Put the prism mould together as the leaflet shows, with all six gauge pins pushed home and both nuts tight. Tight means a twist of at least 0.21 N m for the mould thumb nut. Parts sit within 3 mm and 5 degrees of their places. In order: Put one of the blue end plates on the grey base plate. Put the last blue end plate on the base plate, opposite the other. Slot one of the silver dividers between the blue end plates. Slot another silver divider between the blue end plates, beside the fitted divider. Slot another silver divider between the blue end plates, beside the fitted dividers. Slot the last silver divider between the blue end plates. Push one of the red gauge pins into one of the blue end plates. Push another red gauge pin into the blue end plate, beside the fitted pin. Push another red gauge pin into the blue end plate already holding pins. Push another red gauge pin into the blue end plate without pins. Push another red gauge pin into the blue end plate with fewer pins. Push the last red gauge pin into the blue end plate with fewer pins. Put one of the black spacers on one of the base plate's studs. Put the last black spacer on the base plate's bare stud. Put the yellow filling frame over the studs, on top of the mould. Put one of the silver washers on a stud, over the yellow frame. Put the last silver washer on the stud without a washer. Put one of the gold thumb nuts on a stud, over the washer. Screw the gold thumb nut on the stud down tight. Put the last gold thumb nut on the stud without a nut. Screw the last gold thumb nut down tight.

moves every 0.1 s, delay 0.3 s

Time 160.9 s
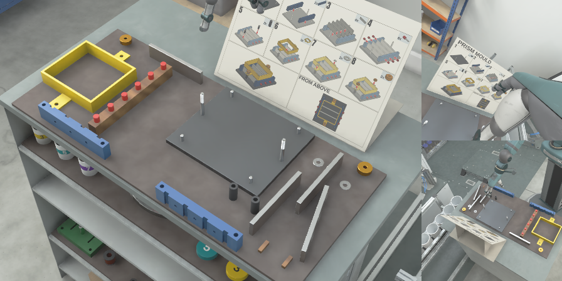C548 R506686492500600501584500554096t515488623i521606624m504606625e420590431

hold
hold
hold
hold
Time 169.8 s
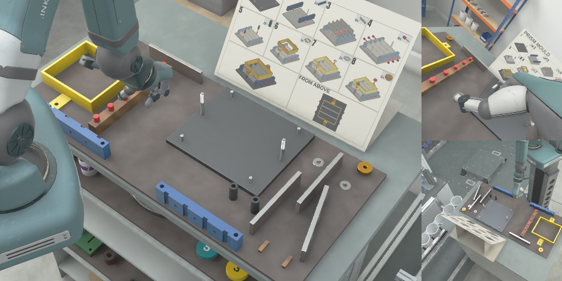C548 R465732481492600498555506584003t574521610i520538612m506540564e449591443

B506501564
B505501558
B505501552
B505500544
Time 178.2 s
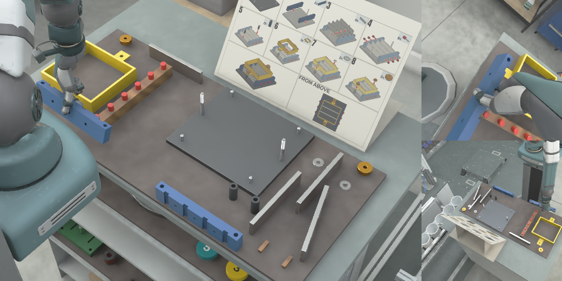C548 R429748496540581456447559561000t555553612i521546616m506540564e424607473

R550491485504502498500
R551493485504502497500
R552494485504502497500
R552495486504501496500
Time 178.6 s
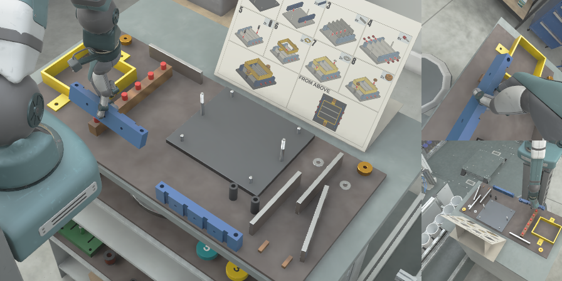C548 R450745490541583462450555566000t555553612i521546616m506540564e438602468

R552496486504501495500
R552497485503501495500
R552498485502501495500
R550500486502500495500
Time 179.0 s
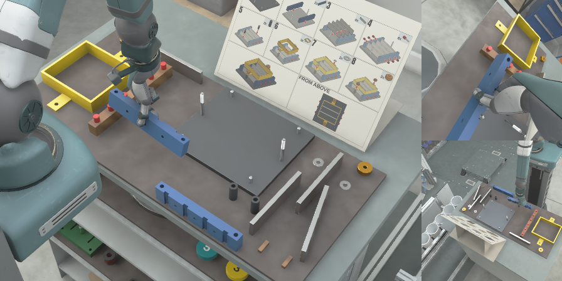C548 R472744484545583466454553571000t555553612i521546616m506540564e451600461

R547503486502499494500
R540507488501499495500
R531509491500500496500
R517512496500500498500
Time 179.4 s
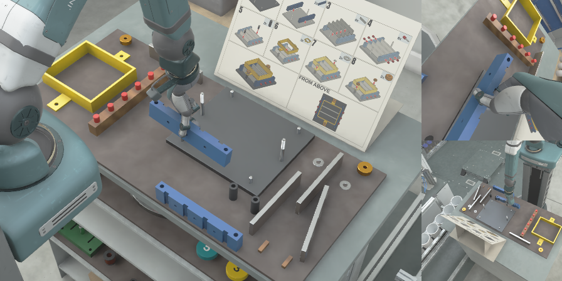C548 R493745477551580469459554574000t555553612i521546616m506540564e464601455

R506512499
R500507500
hold
hold
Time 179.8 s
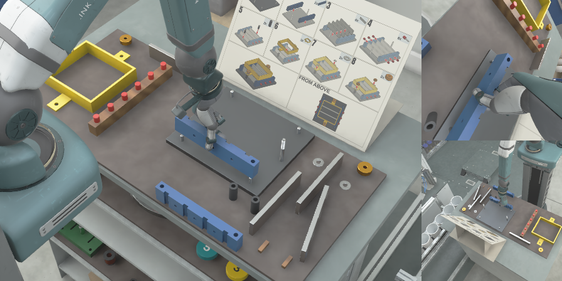C548 R505751474555578470462555574000t555553612i521546616m506540564e472607453

hold
hold
hold
R497497502
hold
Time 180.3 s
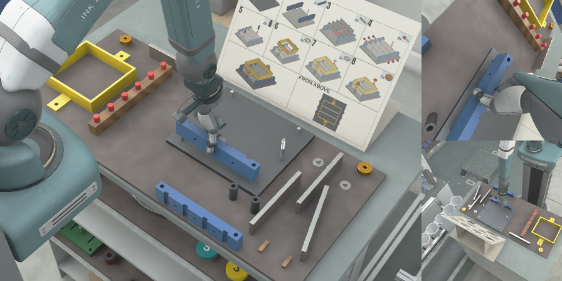C548 R505752474555578470462555574000t555553612i521546616m506540564e474609454

R497497501499500501500
R498497501
hold
hold
R498498501500501500500
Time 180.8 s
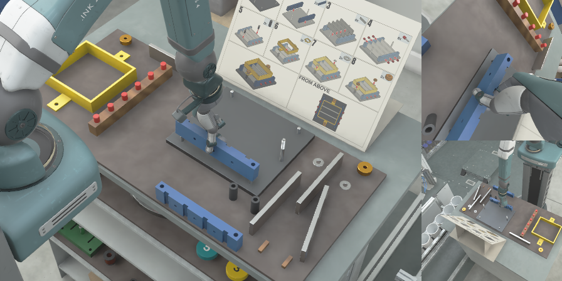C548 R504752474555578470461555574000t555553612i521546616m506540564e474609454

R498500500502501499500
R498502500502501499500
R497503500
R498503501
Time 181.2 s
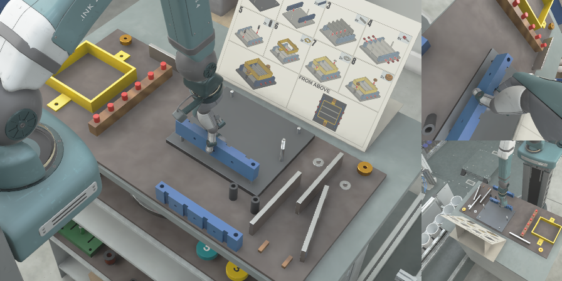C548 R505752474555578470462555574000t555553612i521546616m506540564e474609454

R498504501499500502500
R499505501497500504500
R499503502495500505500
R499502502495500505500
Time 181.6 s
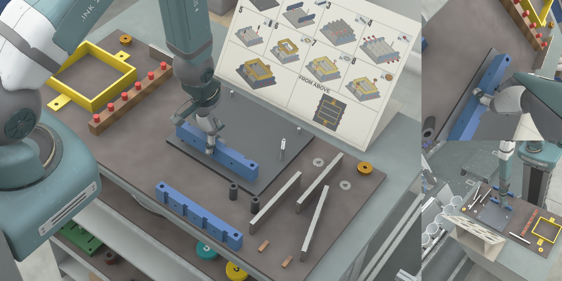C548 R504754474556578471463554576000t555554612i521546616m506540564e474611455

R499502501496500505500
R499502501497500504500
R498503500
R499503500
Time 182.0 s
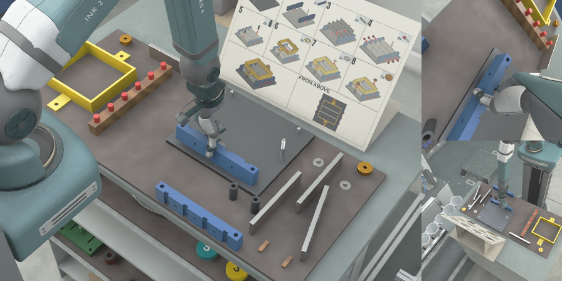C548 R505757474552579467460556573000t555554612i521546616m506540564e476613456

R499502500
R500497500500500501500
hold
R500497500500501501500
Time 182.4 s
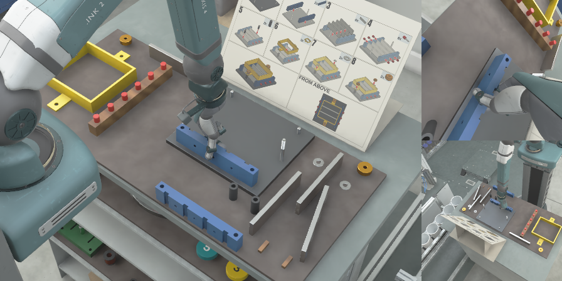C548 R504759474550579466459557571000t556553612i521545615m506540564e476615457

hold
hold
hold
R499498500t486498505i499490495
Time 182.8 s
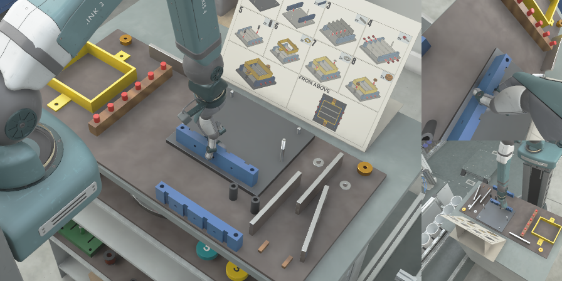C548 R504758474550579466458557571000t555553612i521545615m506540564e476615457

Rt515468501i499488493
Rt516463501
Rt507461503i500487490
R500502499500501500500t511492497i500497498
R500503500t512513493i500503502
Rt507525493i500507505
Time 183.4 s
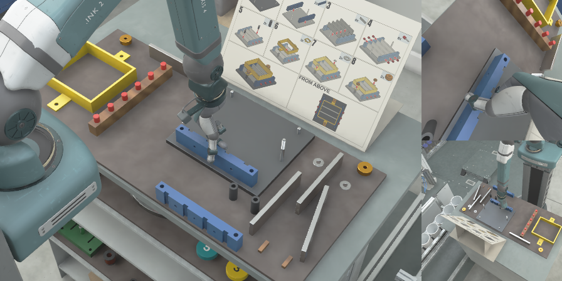C548 R504758474550579465459557571000t565530615i520535610m506540564e476614457

Rt500520496i501512508
Rt497512499i502514509
Ri503515509
Ri502508504
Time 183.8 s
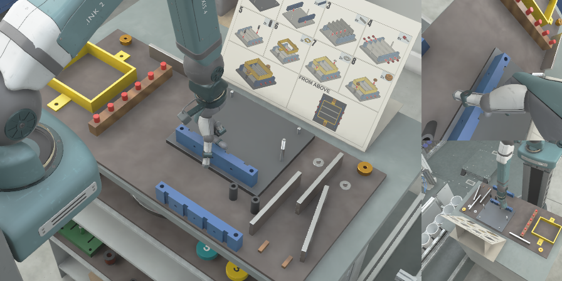C548 R504759474550580465459557571000t578529610i520534609m506540564e476615457

Ri499496498
Ri497486491
Ri498487492
R500499499
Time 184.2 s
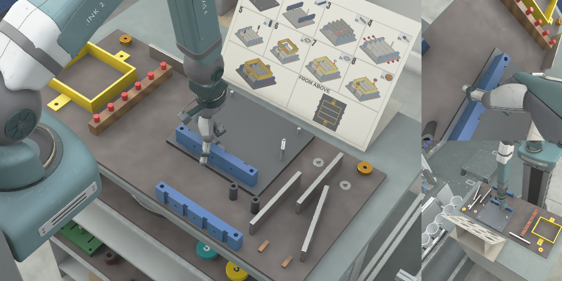C548 R504759474550580465459557571000t575541609i522550618m506540564e476615457

R501499498
hold
hold
hold
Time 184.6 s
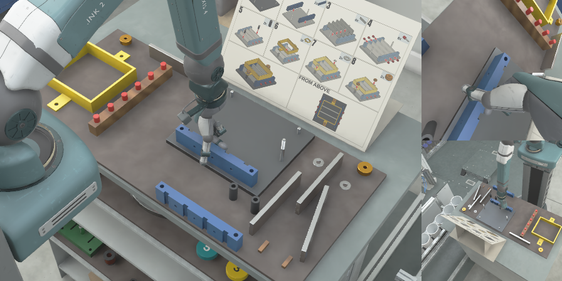C548 R505759474550579465459557571000t575541609i520537611m506540564e476615457

R500485499
R500471495499500501500
R495475476496498502500t498501501
R490489456493497504500t496502501
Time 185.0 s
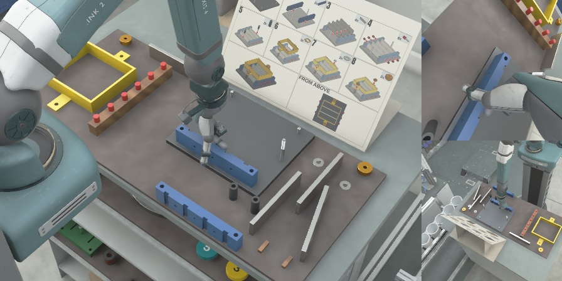C548 R505758474550579465459557571000t575541609i520536610m506540564e476615457

R488500447493497506500t495503502
R488505447493497506500t495503501
R488506452494498506500
R490505460495500506500
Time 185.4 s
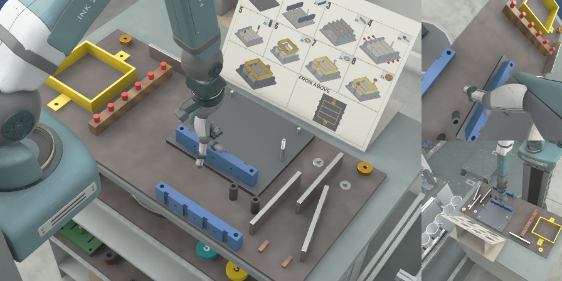C548 R501750462547579462455559566000t572543610i520536610m506540564e474606450

R493504469496500505500
R495503477
R497502488499501502500
hold
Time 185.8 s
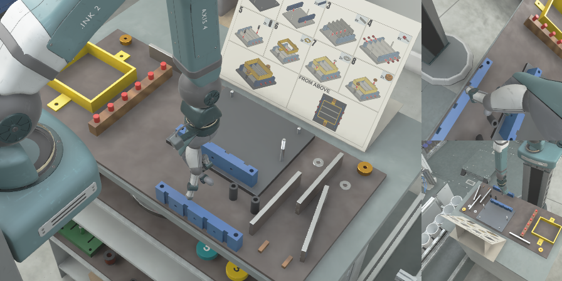C548 R497752444543580457449561561000t568545611i520536610m506540564e480606443

R500500500
R501500500500500500500
R501501500
R501509500
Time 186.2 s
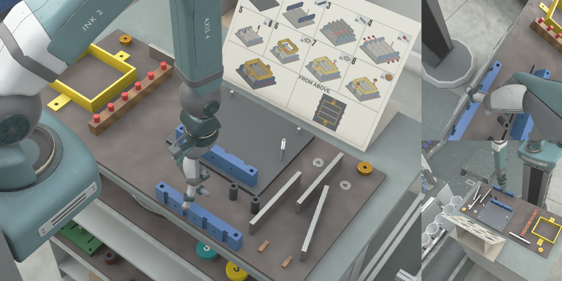C548 R495753438540580455447560560000t568545611i520536610m506540564e482606441

R501517500
R501521500
R501520500
R500517500
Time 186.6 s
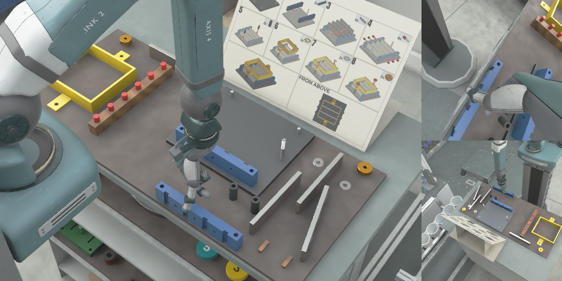C548 R495755438540580455447560560000t568545611i520536610m506540564e483607441

R499513500
R500507501
hold
R500500500
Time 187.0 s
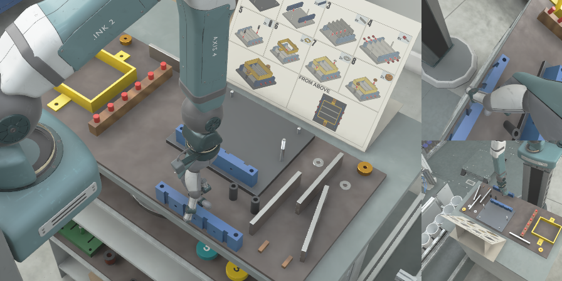C548 R495763438539580455447560560000t568545611i520536610m506540564e487615444

hold
Rt485510502
Rt476514501
Rt475514501
Rt476516498
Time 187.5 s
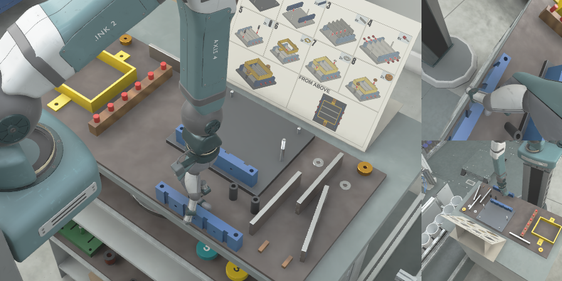C548 R495764438540580455447560560000t568545611i520536610m506540564e488617444

Rt477518497
Rt478521495
Rt478522495
Rt479521496
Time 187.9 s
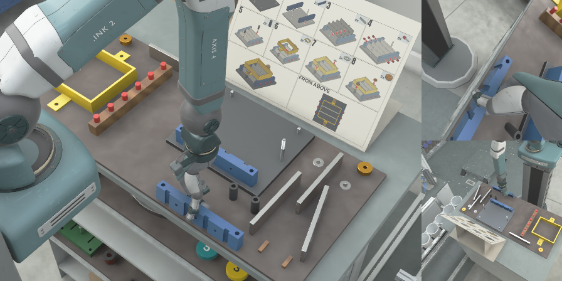C548 R495764438540580455447560560000t556550613i520537611m506540564e488617444

Rt479519497
Rt478517499
hold
hold
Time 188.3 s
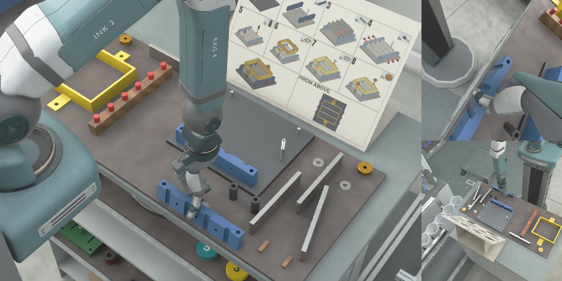C548 R495763438540580455446560559000t556551612i520539612m506540564e487616444

hold
R501498500
R501489500
R500479500
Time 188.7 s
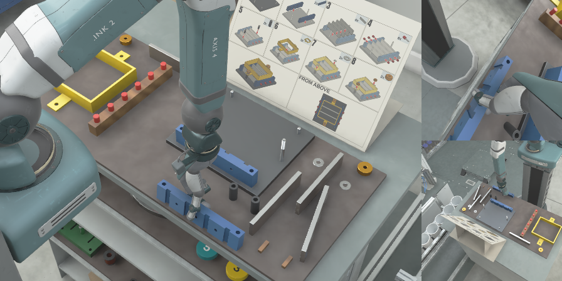C548 R495763438540580455446560559000t556551613i520539612m506540564e487616444

R499472500
R499471501t477495505
R500477501t482491504
R501487500t485495501
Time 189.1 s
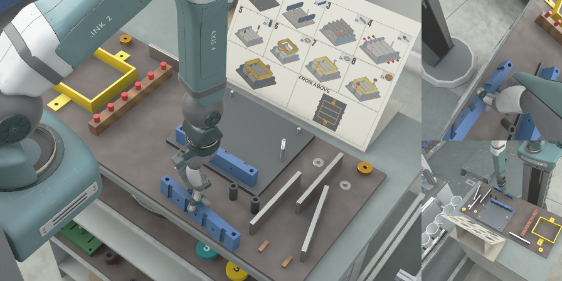C548 R495757438540580455447560559000t544563612i520542614m506540564e485612442

R500496499t488500500
hold
hold
R501504502500506500500
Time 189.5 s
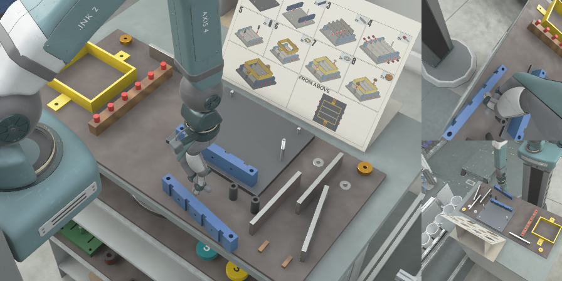C548 R495749438540580455447560560000t534563612i520537611m506540564e480603439

R503507504500511500500
R503508504500512500500
R503506503500509500500
R501503501500505500500
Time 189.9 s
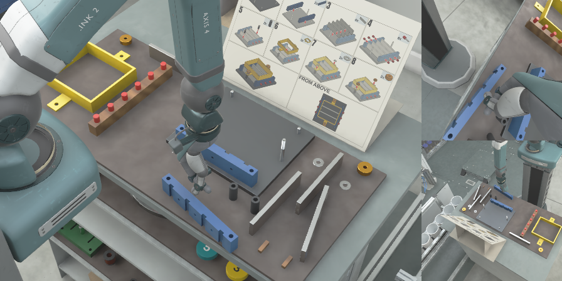C548 R495750439538580454449560562000t534564611i520537611m506540564e480604440

hold
hold
Rt492499502i500501501
Rt498477512
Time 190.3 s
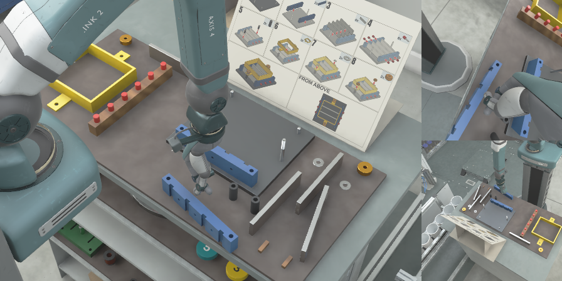C548 R496752440532580449458560568000t534564611i520537611m506540564e482606441

Rt499476511
Rt499477510
Rt501479505
Rt502480504
Rt503481502
Rt503485501
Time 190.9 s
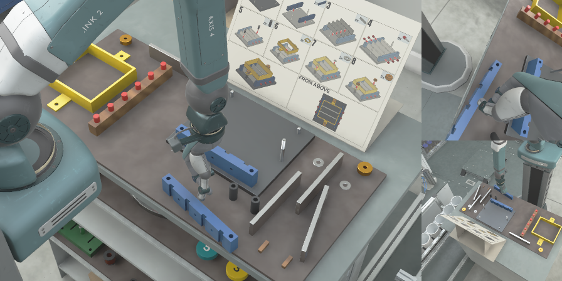C548 R496752440532580449458560568000t535548619i520537612m506540564e482606441

Rt505490499
Rt506495499
Rt507498498
Rt507499498
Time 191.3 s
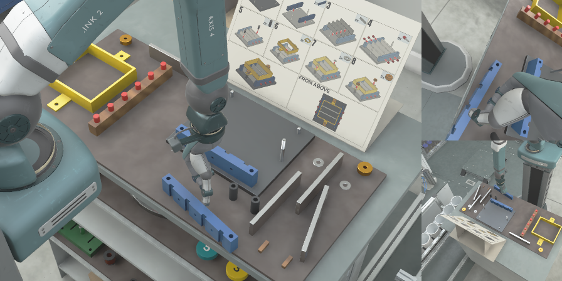C548 R496752440532580449458560568001t538523623i520538612m506540564e482606441

Rt508500498
Rt508500498
Rt507500498
Rt506501498
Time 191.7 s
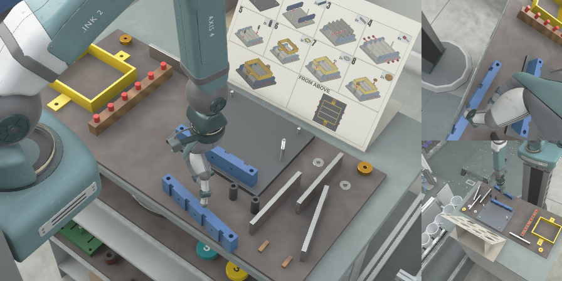C548 R496752440532580449458560568006t545518622i520538612m506540564e482606441

Rt506501498
Rt506501498
Rt505501498
Rt505501497
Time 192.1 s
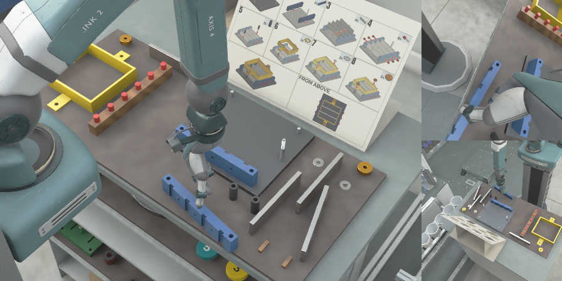C548 R496752440532580449458560568006t555518619i520538612m506540564e482606441

Rt505501497
Rt505500497
Rt505500498
Rt505500498
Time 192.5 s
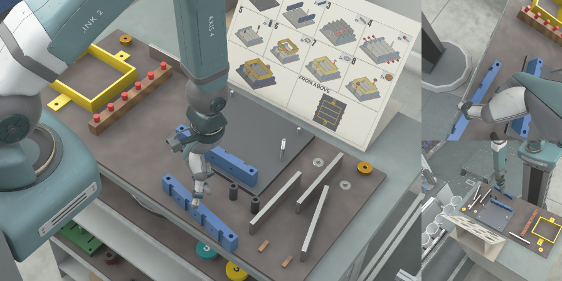C548 R496752440532580449458560568005t562519616i520538612m506540564e482606441

Rt498496501
Rt502512499
Rt499525498
Rt499525498
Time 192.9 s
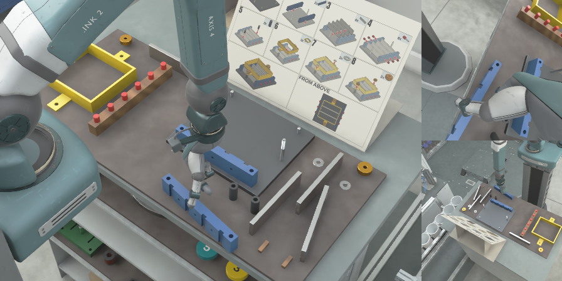C548 R496752440532580449458560568005t569519613i520538612m506540564e482606441

hold
hold
hold
hold
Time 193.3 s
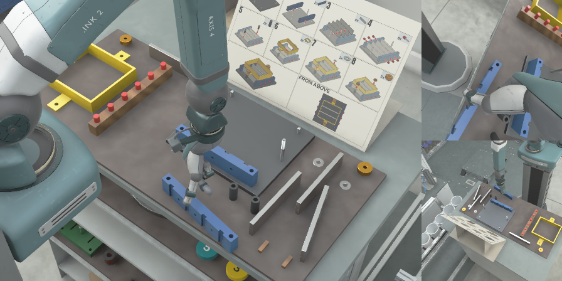C548 R496752440532580449458560568000t568542612i520538612m506540564e482606441

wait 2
R500509500
R500518500
R500522501
R500521500
R500518500
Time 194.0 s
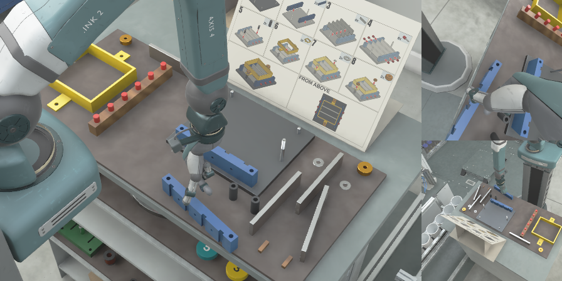C548 R496754440532580449458560568000t567545611i520538612m506540564e483607441

R500514500
R500508500
hold
hold
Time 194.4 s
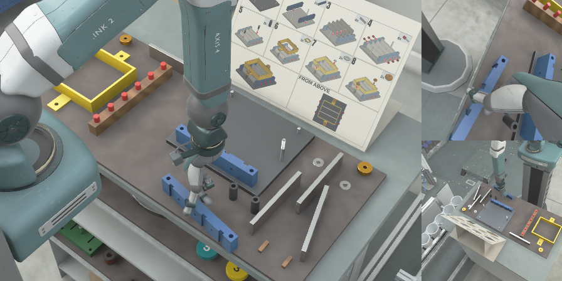C548 R496762440531580449458560568000t567545611i520538612m506540564e487616444

hold
Rt486509501
Rt476514501
Rt475515500
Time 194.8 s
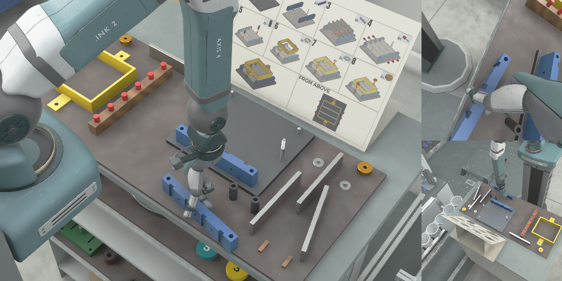C548 R496765440532580449458560568000t567545611i520538612m506540564e488618444

Rt476516498
Rt475515498i500498498
Rt474515499i500496496
Rt472515499i499493493
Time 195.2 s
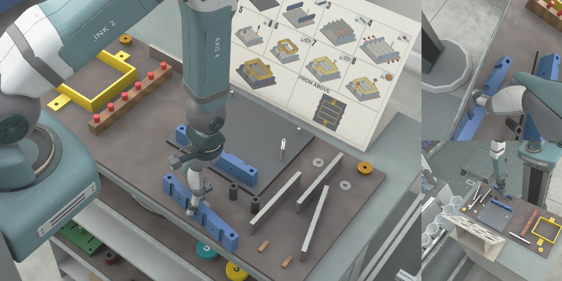C548 R495764439532580449458560568000t555550613i520539613m506540564e488617444

Rt471515499i499490491
Rt470515499i498487489
Ri497486488
hold
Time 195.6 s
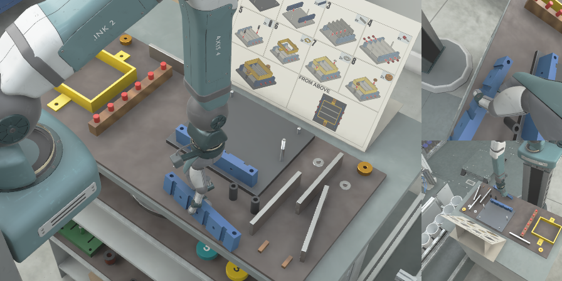C548 R496763440532580449457560567000t554551612i520542615m506540564e487616444

hold
R500497499
R500488499
R500478500
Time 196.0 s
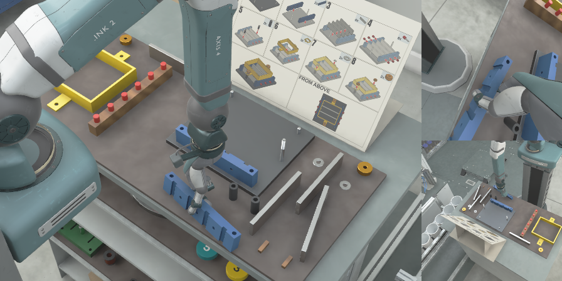C548 R496763440531580449458560568000t554550612i520542614m506540564e487617444

R499470500
R498467501500500500500
R499472501
R500483501
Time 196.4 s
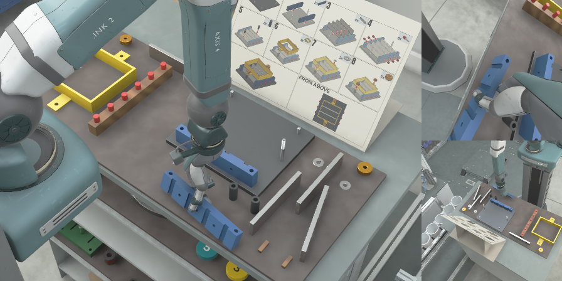C548 R496760440532580449458560568000t553551613i521545616m506540564e486613443

hold
hold
hold
R505488513500499499500
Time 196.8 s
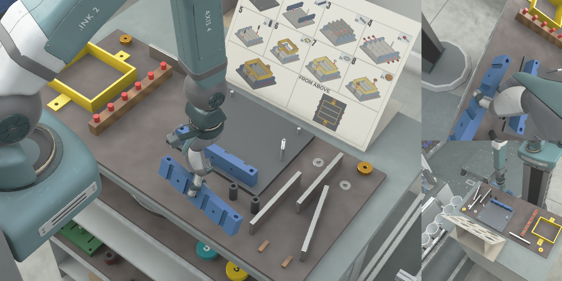C548 R496749440532580449458560568000t553551613i521545616m506540564e480604440

R511479525501497498500
R516473536502496497500
R519473540503496496500
R521477544504496496500
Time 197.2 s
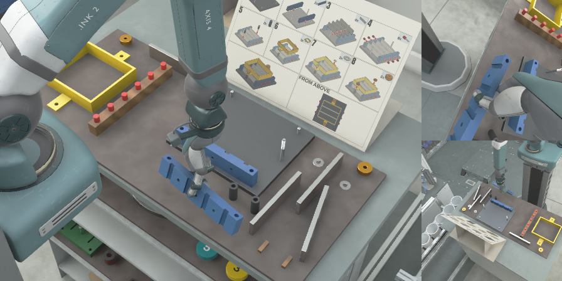C548 R497748441533580450458560568000t553551613i521545616m506540564e479603440

R522484547504496496500
R523489549504497496500
R523493549504497496500
R522497549505497496500
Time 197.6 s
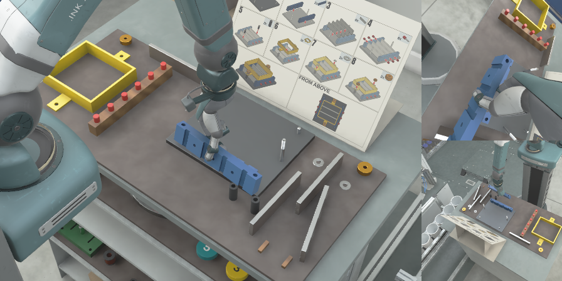C548 R506738458541580455458560568000t553551613i521545616m506540564e472598442

R522499549505498495500
R522503549505499496500
R522508549505499496500
R520515546505499496500
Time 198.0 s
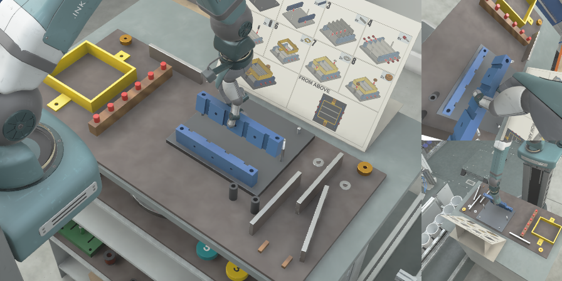C548 R516736478548579462459558570000t553551613i521545616m506540564e472602448

R518519541505500497500
R513521533504500498500
R509521524503500498500
R504518513
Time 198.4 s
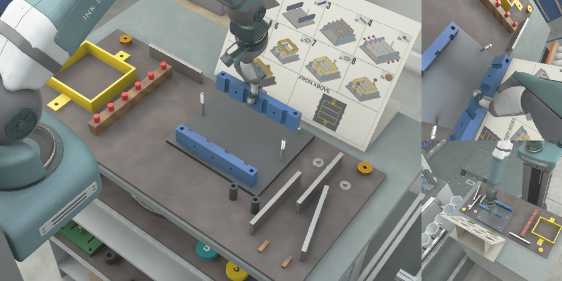C548 R527741499553579469461555574000t553551613i521545616m506540564e475613456

R500514506
R498507502
hold
hold
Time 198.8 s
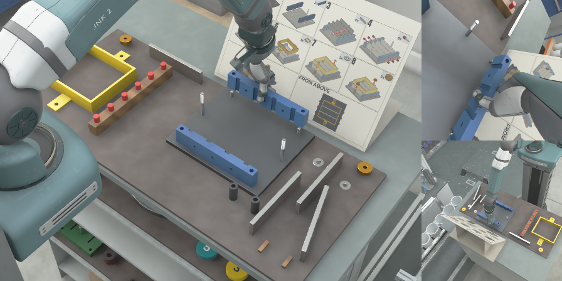C548 R532751509555579472463553576000t553551613i521545616m506540564e478625462

hold
hold
hold
R498496500
hold
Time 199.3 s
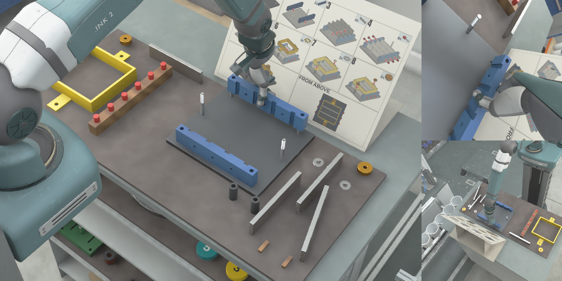C548 R532753509556578472463553576000t553551613i521545616m506540564e478627463

R498496501499500501500
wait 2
R498497500
R497498500500500500500
R496500500
